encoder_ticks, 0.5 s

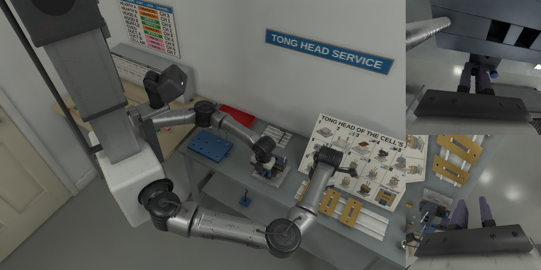R joints 87 50 -78 78 -94 99 53, 604 -374 205, 0 0 -100, -41 -91 0, 26. L joints 79 -6 -87 69 -102 90 -79, 517 -141 86, 0 0 -100, 44 -90 0, 13. Torso joints 330. Base. Camera -13 -735 1215, 27 62 -74, 87 -48 -8
3038,2612,1158,2941,980,3174,2647,26,2942,1983,1058,2838,888,3069,1149,13,330,0,0,2048

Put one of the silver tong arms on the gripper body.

3038,2612,1158,2941,980,3173,2647,26,2942,1984,1059,2839,888,3070,1149,24,330,0,0,2048
